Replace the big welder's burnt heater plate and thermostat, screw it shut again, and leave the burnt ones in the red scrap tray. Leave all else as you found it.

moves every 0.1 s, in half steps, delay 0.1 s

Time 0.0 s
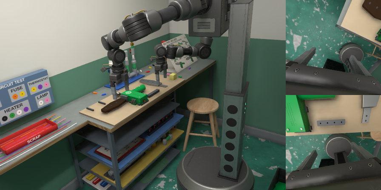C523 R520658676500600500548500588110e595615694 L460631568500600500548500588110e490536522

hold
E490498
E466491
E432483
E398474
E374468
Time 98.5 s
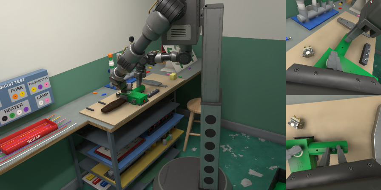C523 R478675700482598510549500587022e562618684 L460673682519560578597501476000e472591586

hold
hold
hold
hold
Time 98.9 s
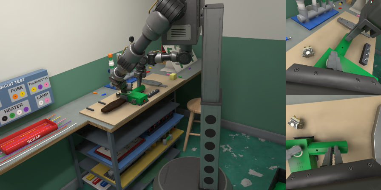C523 R478675700482598510549500587008e563618684 L460673682519560578597501476000e472591586

R497500500
R499494501
R499492501
hold
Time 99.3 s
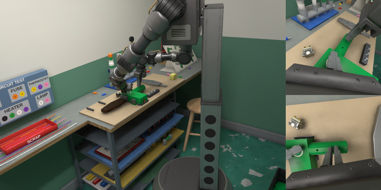C523 R478674700481598510549500587008e563618683 L460673682519560578597500476000e472591586

hold
hold
hold
hold
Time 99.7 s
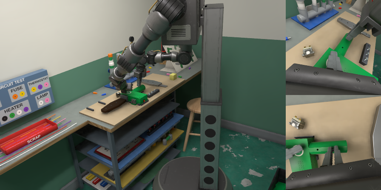C523 R478674700482598510549500587008e563618683 L460673682519560578597500476000e472591586

R497502503
hold
hold
hold
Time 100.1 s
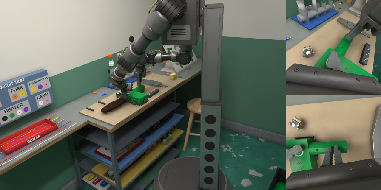C523 R478674700482598510549500587008e562618683 L460673682519560578597500476000e472591586

R496472502
R501448501
R530446498
R563468493
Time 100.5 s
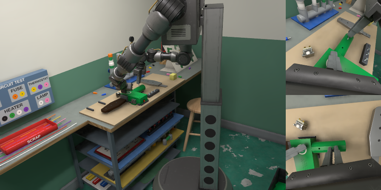C523 R477669700481598510549500587008e561618678 L460673682519560578597500476000e472591586

R596490491
R613502493499500499500e582490429
R621516493e592482433
R613524490e597478457
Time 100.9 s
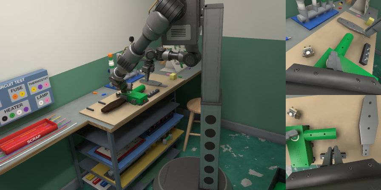C523 R496665698481598510549500587008e573618666 L460673682519560578597501476000e472591586

R580544493e603478533
R547556497e587482592
R517548502e551488589
R506528503e520494540
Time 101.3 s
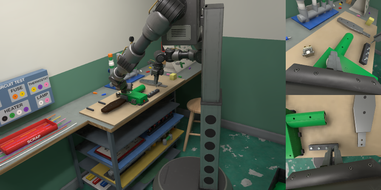C523 R510673697482598511549500587008e591614668 L460673681519560578597501476000e472591586

Re501500501
hold
hold
hold
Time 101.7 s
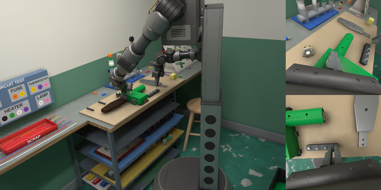C523 R510675697482598510549500587008e593613673 L460673681519560578597501476000e472591586

hold
hold
R496506502503498503500
R497512500506498505500
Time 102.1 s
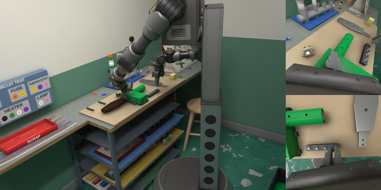C523 R510675697482598510549501587008e593613673 L460673682519560578597501476000e472591586

R501516501
R503518503
R501512501
hold
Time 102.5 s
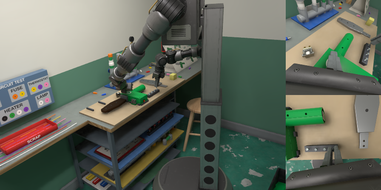C523 R510677697479597512548500588008e597610686 L460673682519560578597501476000e472591586

hold
R500508500
hold
R500504500
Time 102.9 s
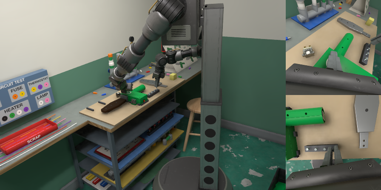C523 R511677697479597513548499588008e597610687 L460673682519560578597501476000e472591586

R500498500
R499494501
hold
hold
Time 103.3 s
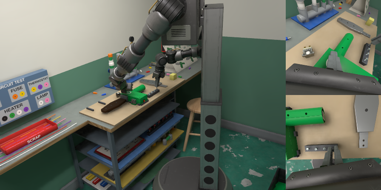C523 R511676697479597512548499588008e597610685 L460673682519560578597500476000e472591586

hold
hold
R499502501499502499500
R499504499
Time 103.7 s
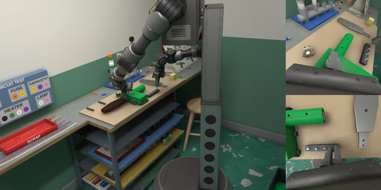C523 R511676697479597512548499588008e597610684 L460673682519560578597501476000e472591586

R499508499
R499512499
R499510501
hold
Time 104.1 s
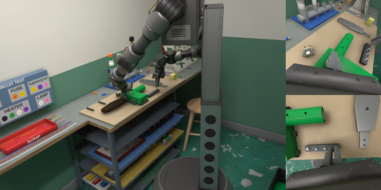C523 R511677697480597512549500587008e597611684 L460673682519560578597501476000e472591586

hold
hold
hold
hold
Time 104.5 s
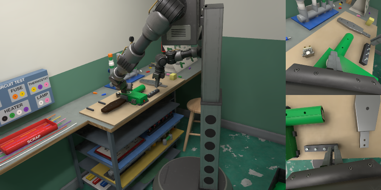C523 R511678697480597512549500587008e597610685 L460673682519560578597501476000e472591586

hold
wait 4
R499516501 L505498480494496500500
R499528501500500500514 L507478469494492500500
R499528501 L512470440494480500500
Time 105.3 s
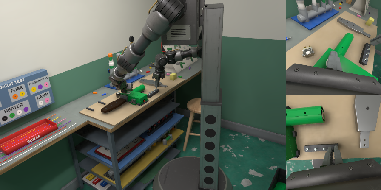C523 R511678697480597512549500587008e597610686 L460673681519560578597500476000e472592584

L520476414496470502500
R498478496 L530492386494460500500
R497442494499500501540 L532498380497458500500
R474432481500502500540 L526516401497466500500
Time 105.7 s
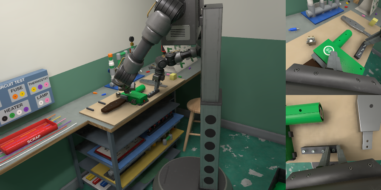C523 R510681697480597512549499587022e597610688 L463670667505563577600500493000e472601556

R445450462499506499540 L515540434500478500500
R416474444498510496540 L506542470500488500500
R403494437497512494538 L501528490
R401502436498512496500
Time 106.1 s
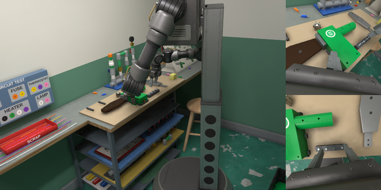C523 R502671690481597511552500586071e589614681 L467675653493564576600500510000e480607541

R403504431497510497500 L500502500
R403502429497510497500
R402502426497510497500
R411502437497510497500
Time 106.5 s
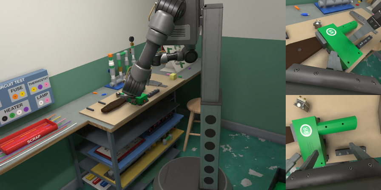C523 R484671678484598511558500582100e568617686 L467676653492564576599500511000e481607541

R426502448497508497500
R452502466
R478500482
hold
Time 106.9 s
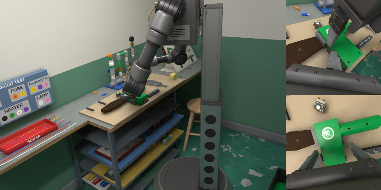C523 R469672668487598511562499578100e551618683 L467676653492564576599500511000e481607541

hold
R501500501
hold
hold
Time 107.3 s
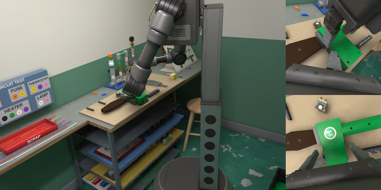C523 R469672667486598511562500578100e550618683 L467676653492564576599500511000e481607541

R501500499
L501500501
R503500500
hold
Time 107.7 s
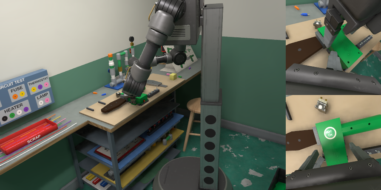C523 R469672667486598511562500579100e551618683 L467676653492564576599500511000e481607541

hold
hold
R500516500 L500510500
R500534500 L500518500
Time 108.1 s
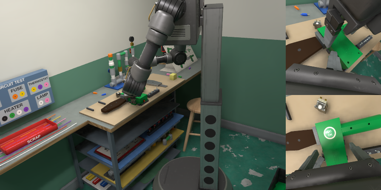C523 R469672667486598511562500579100e551618683 L467676653492564576599500511000e481607542

R500544500 L500522500
R500540500 L500522500
R499526501 L500522500
L501520499496500499500
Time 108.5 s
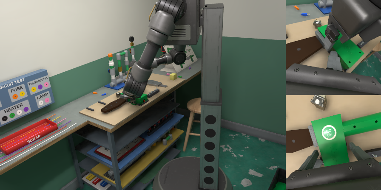C523 R469679667486598511562500579100e550617684 L467677653492563577599500511000e482607542

hold
hold
R500500500500500500460
R499502501500500500460
R499502501500500500460
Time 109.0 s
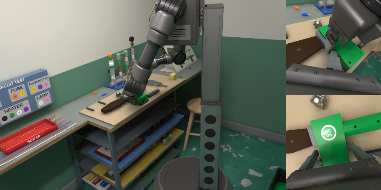C523 R469680667486598511562500579099e550617685 L467677653491563578599500511000e482608543

R499500501500500500460
R499500501500500500490
R499500501500500500490
R499500501500500500490
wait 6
R497500503
hold
hold
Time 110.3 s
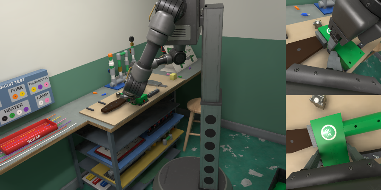C523 R469680667486598511562500579079e550617685 L467677653491563578599500511000e482608543

hold
R497494503497500500500 L504522498
R496490502496500502500
R496486502494500503500 L504526498
R497484500493500504500
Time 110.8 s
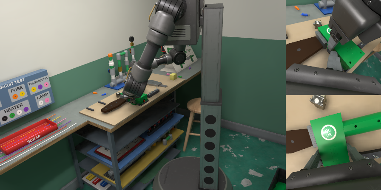C523 R469679667486598511562500579079e550617685 L466677653491562578599500511000e482608543

R499484499497500503500 L504528496
R496482499501500499500
R496482499503500497500
R496482499503500497500
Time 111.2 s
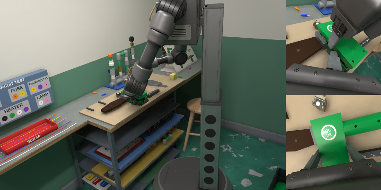C523 R469676667485598509562502579079e552618683 L467677654491562578599500511000e482608543

hold
hold
hold
hold
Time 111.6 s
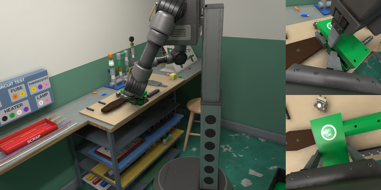C523 R469674667486598510562501579079e551618683 L467677654491562578599500511000e482608543

hold
hold
hold
R496502499
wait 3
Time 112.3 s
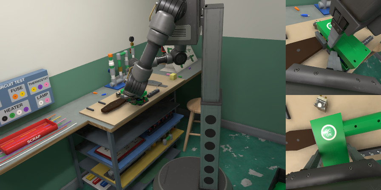C523 R469674667486599510562501579079e551618683 L467677654491562578599500511000e482608543

R507490525 L504524493
R517478552 L504520493
R531480587
R541490603501502499500
R545500616
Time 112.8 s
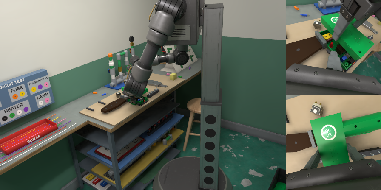C523 R472671675486599510562501579079e556618682 L467677653492562578599500510000e482608543

R545502619 L501520496
R545502619
R544500620
R545502619
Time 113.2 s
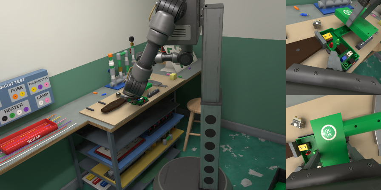C523 R481671696486599510562501578079e564618678 L467677654492562578599500510000e482608543

R545502621
R545502619
R544502620
R545502619e457500520
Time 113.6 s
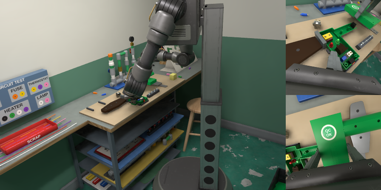C523 R490671718486599510562501578079e562619672 L467677654492562578599500510000e482608543

R544502620
R544500620500502500500
R544500620
R544500617
